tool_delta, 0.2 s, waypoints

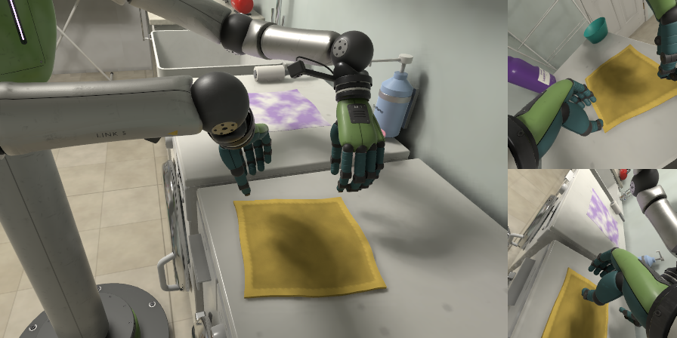R 4 365 495, 27 96 2, 0 -2 100, 38, tips 15 20 125, 21 73 125, 4 73 125, -12 74 122, -28 76 109. L 175 368 516, -1 100 -2, -10 2 99, 38, tips 15 -20 125, 21 -73 125, 4 -73 125, -12 -74 122, -27 -76 109. Camera 1300, 3 57 82, 100 -5 0

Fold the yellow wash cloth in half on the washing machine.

R494508507500499501499t500500499i500500500m500500500r500500500l500500500 L489503505500500501501t500500500m500499500r500500500l500500500
